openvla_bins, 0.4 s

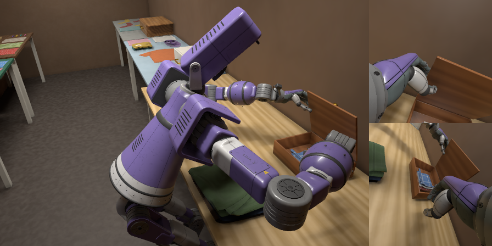R 487 168 1002, 19 84 52, 29 -55 78, 28, tips 15 25 124, 21 68 125, 4 69 125, -12 69 122. L 570 -72 1295, 70 67 -25, -69 54 -49, 27, tips 15 -25 124, 21 -68 125, 4 -68 125, -12 -68 121. Base. Camera 820, -5 -87 -49

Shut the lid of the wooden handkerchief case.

128 128 128 128 128 128 75 128 128 128 128 128 128 128 128 128 128 128 128 117 129 125 139 134 126 73 128 128 128 128 128 128 128 128 128 128 128 128 128 128 128
